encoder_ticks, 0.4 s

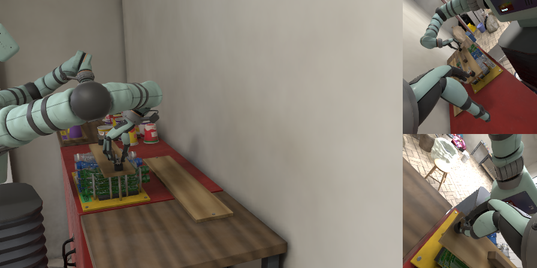R joints 105 82 -91 107 -90 129 10, 372 -284 139, 0 0 -100, -98 19 0, 12, tips 14 27 105, 18 52 105, 3 51 106. L joints 76 65 -34 106 152 -105 -1, 433 156 206, 0 0 -100, 11 99 0, 81, tips 13 10 103, 18 -89 104, 3 -89 106. Torso joints 222. Base. Camera -54 -1397 506, 52 82 -25, 84 -54 -2
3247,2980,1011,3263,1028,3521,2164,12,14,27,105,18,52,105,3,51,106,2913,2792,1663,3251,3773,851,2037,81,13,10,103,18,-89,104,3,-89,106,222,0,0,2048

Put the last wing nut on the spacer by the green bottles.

3247,2980,1010,3262,1028,3521,2163,12,14,26,105,18,53,106,3,51,105,2940,2755,1632,3242,3752,842,2050,81,13,10,104,18,-89,104,3,-89,105,222,0,0,2048
